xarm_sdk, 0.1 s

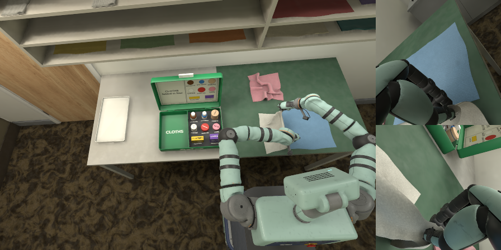R 648 -147 89, 26 -3 -96, 24 97 3, 0, tips 13 29 103, 17 38 104, 4 36 104. L 433 -148 92, 0 0 -100, -38 93 0, 0, tips 13 -26 104, 17 -37 104, 3 -36 104. Base. Camera 94 363 1209, 40 5 -92, -3 -100 -7
right.set_servo_cartesian([648.0, -146.6, 88.6, 178.0, 15.1, 165.7])
right.set_gripper_position(0)
right.move_thumb(13.2, 29.3, 103.5)
right.move_index(17.4, 38.4, 104.1)
right.move_middle(3.6, 36.1, 104.0)
left.set_servo_cartesian([433.5, -147.7, 91.6, -179.9, -0.2, -157.9])
left.set_gripper_position(0)
left.move_thumb(12.7, -25.7, 104.4)
left.move_index(17.4, -37.1, 103.6)
left.move_middle(3.3, -36.1, 104.2)
base.move(0.0, 0.0, 0.0)

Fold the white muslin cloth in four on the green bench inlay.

right.set_servo_cartesian([648.1, -129.9, 82.4, 178.0, 15.1, 165.7])
right.move_thumb(16.0, 55.4, 91.4)
right.move_index(15.4, 21.0, 93.9)
right.move_middle(4.6, 28.5, 98.8)
left.set_servo_cartesian([434.0, -130.7, 85.6, -180.3, -0.1, -157.9])
left.move_thumb(16.1, -55.5, 91.3)
left.move_index(14.8, -20.1, 93.3)
left.move_middle(4.5, -28.7, 100.0)
